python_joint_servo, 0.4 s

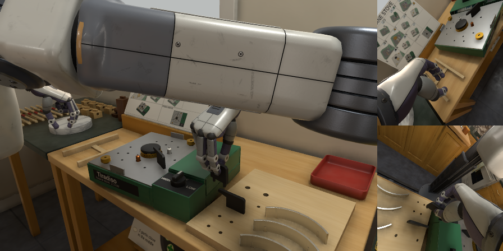R joints 55 74 -62 109 112 -107 -118, 339 -356 922, -2 1 -100, -91 40 2, 2, tips 15 38 124, 24 55 125, 6 54 125, -9 41 57, -21 41 52. L joints 89 70 -105 131 64 -43 25, 430 185 918, -1 0 -100, -71 70 0, 24, tips 15 -28 124, 24 -67 125, 6 -67 125, -10 -40 66, -22 -39 60. Torso joints 690. Base. Camera -119 -509 1186, 85 40 -34, 41 -91 -3
right.servo_j([0.956, 1.286, -1.082, 1.910, 1.957, -1.871, -2.063])
right.gripper.move(0.002)
right.move_thumb(0.015, 0.038, 0.124)
right.move_index(0.024, 0.055, 0.125)
right.move_middle(0.006, 0.054, 0.125)
right.move_ring(-0.009, 0.041, 0.057)
right.move_little(-0.021, 0.041, 0.052)
left.servo_j([1.552, 1.218, -1.835, 2.286, 1.119, -0.759, 0.443])
left.gripper.move(0.024)
left.move_thumb(0.015, -0.028, 0.124)
left.move_index(0.024, -0.067, 0.125)
left.move_middle(0.006, -0.067, 0.125)
left.move_ring(-0.010, -0.040, 0.066)
left.move_little(-0.022, -0.039, 0.060)
torso.move(0.690)
base.move(0.000, 0.000, 0.000)

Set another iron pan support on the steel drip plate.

right.servo_j([0.971, 1.261, -1.060, 2.009, 2.034, -1.435, -1.378])
right.gripper.move(0.000)
right.move_thumb(0.017, 0.057, 0.117)
right.move_index(0.022, 0.046, 0.121)
right.move_middle(0.005, 0.044, 0.120)
right.move_ring(-0.010, 0.043, 0.056)
right.move_little(-0.021, 0.042, 0.051)
left.servo_j([1.552, 1.219, -1.835, 2.287, 1.119, -0.759, 0.443])
left.move_thumb(0.016, -0.027, 0.124)
left.move_middle(0.006, -0.066, 0.126)
left.move_little(-0.021, -0.039, 0.060)
